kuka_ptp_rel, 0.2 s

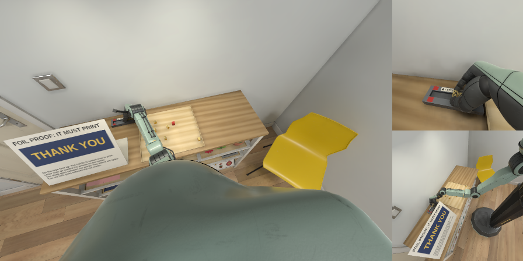R joints -12 31 66 17 -52 31, 796 246 40, 7 60 -80, 98 -19 -5, 6, tips 21 38 149, 22 72 150, 8 54 78, -14 51 69. Torso joints 686. Base. Camera 94 -24 791, 49 -18 -85, -35 -94 0

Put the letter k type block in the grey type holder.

PTP_REL {A1 -0.04, A2 -1.10, A3 1.14, A4 -0.13, A5 1.47, A6 -0.59}
GRIP(0.0)
